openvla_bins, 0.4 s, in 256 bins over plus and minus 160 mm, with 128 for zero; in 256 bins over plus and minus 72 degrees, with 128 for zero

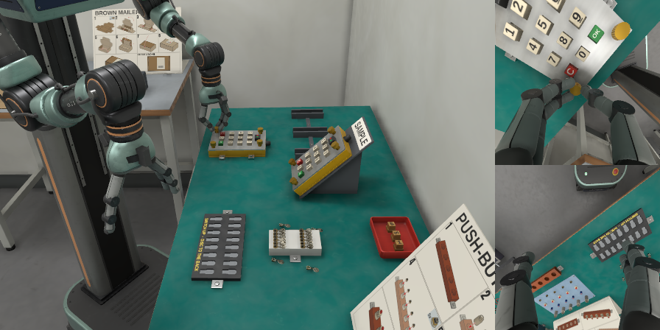R -198 73 790, 4 84 54, 61 -45 66, 126, tips 0 -75 146, 12 74 147, -12 74 147. L -104 -126 1373, 4 84 54, -87 29 -39, 8, tips 0 13 145, 12 -12 146, -12 -13 146. Base. Camera 679, -4 -84 -54

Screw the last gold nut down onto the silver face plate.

128 128 128 128 128 128 255 128 128 128 128 128 128 128 128 128 128 127 129 132 203 176 0 128 128 128 128 128 128 128 128 128 128 128 128
